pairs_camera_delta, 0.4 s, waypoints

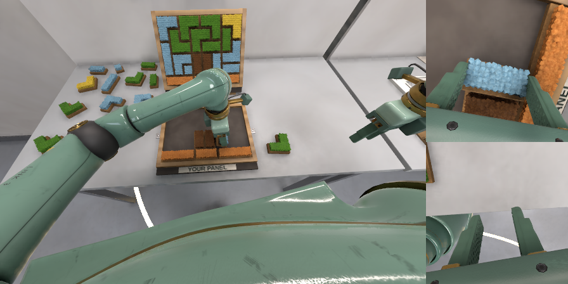R 414 -16 390, 0 48 88, 98 -19 10, 36. L 36 -29 511, 17 47 87, 6 87 -49, 69. Base. Head -14 61. Camera 477, 0 -48 -88

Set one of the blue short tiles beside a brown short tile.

R: position x=+0 y=+0 z=+0 | L: position x=-3 y=+0 z=-1 rotation rx=+1.2 ry=+15.7 rz=-8.6 grip=-10 | base forward=+0 left=+0 turn_left=+0.0
